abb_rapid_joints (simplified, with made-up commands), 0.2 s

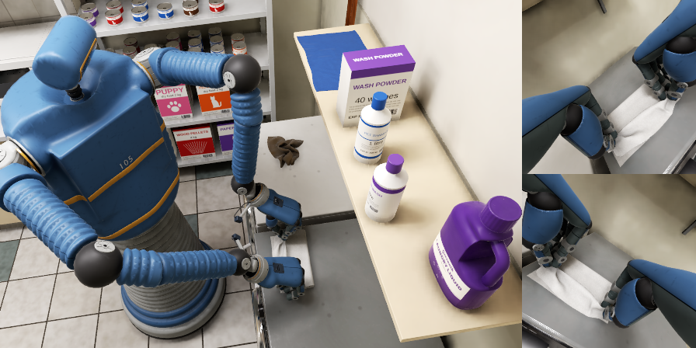R joints 91 6 49 77 59 19 -122, 735 95 883, 2 2 -100, 71 71 3, 0, tips 25 64 198, 37 85 201, 8 76 198, -22 81 194. L joints 114 1 11 116 41 47 -11, 618 260 894, 3 1 -100, -87 -49 -3, 0, tips 24 -58 197, 37 -72 197, 7 -77 198, -22 -81 193. Torso joints 434. Camera 1086 -393 2253, -42 48 -77, 80 60 -5
T_ROB_R: MoveAbsJ [91.3,6.4,49.3,76.6,59.0,19.0,-122.0], v10, fine, tool0;
T_ROB_R: g_MoveTo 0.0;
T_ROB_R: Set_thumb [24.6,63.8,197.6];
T_ROB_R: Set_index [37.4,84.7,201.2];
T_ROB_R: Set_middle [7.6,76.3,197.5];
T_ROB_R: Set_ring [-22.1,80.6,193.8];
T_ROB_L: MoveAbsJ [114.1,0.6,11.3,115.7,41.1,46.5,-10.6], v10, fine, tool0;
T_ROB_L: g_MoveTo 0.0;
T_ROB_L: Set_thumb [23.7,-57.7,196.7];
T_ROB_L: Set_index [37.2,-72.2,197.0];
T_ROB_L: Set_middle [7.5,-77.3,198.1];
T_ROB_L: Set_ring [-21.7,-80.8,193.3];
Set_torso [433.8];

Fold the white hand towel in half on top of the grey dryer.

T_ROB_R: MoveAbsJ [91.1,6.4,49.4,76.4,58.6,19.0,-121.9], v10, fine, tool0;
T_ROB_R: Set_thumb [28.8,87.3,188.9];
T_ROB_R: Set_index [36.4,65.8,194.0];
T_ROB_R: Set_middle [7.5,74.1,196.1];
T_ROB_L: MoveAbsJ [116.8,0.3,12.2,118.4,42.7,46.7,-11.2], v150, fine, tool0;
T_ROB_L: Set_thumb [29.0,-77.9,190.3];
T_ROB_L: Set_index [36.4,-65.9,194.1];
T_ROB_L: Set_middle [8.1,-73.7,196.6];
Set_torso [436.0];
